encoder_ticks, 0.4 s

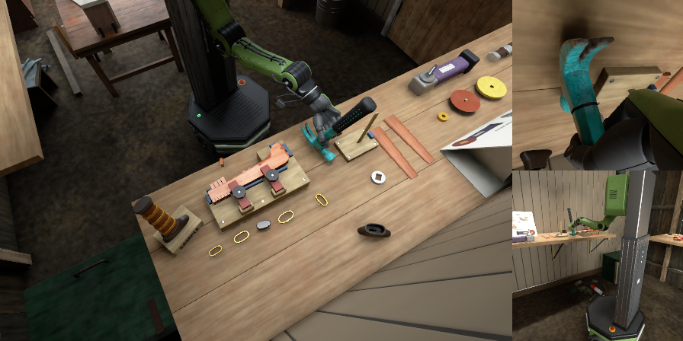R joints 33 0 70 -39 -128, 765 -208 931, 88 -48 -2, 32 63 -71, 0, tips 45 50 110, 21 41 63, 5 41 64, -10 38 59. Torso joints 709. Base. Camera 896 -673 1623, -30 31 -90, 72 70 -1
2428,2050,2841,1600,590,0,45,50,110,21,41,63,5,41,64,-10,38,59,709,0,0,2048

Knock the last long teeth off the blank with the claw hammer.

2401,2050,2861,1648,577,0,27,79,91,22,36,66,5,41,64,-10,38,59,709,0,0,2048
